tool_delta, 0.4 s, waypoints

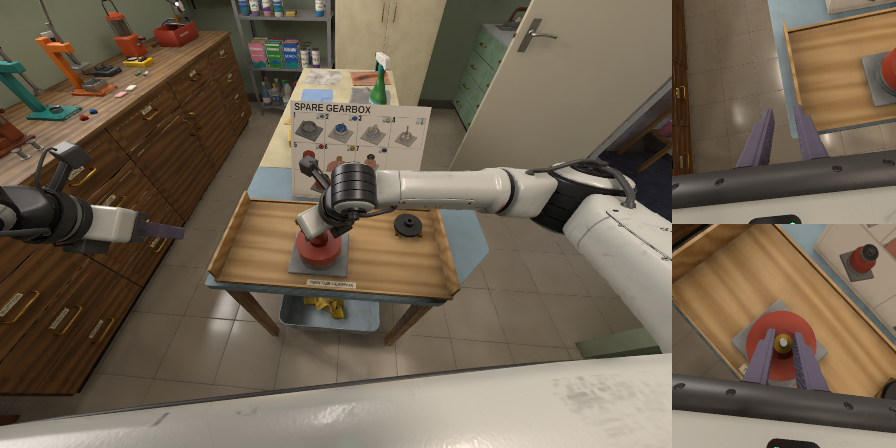R -46 446 330, -27 88 39, 81 0 58, 26. L -352 383 275, 6 87 50, 99 0 -12, 30. Base. Head -5 52. Camera 572, 0 79 61, 100 0 0

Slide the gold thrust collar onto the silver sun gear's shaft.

R496500508500500500474 L500500500
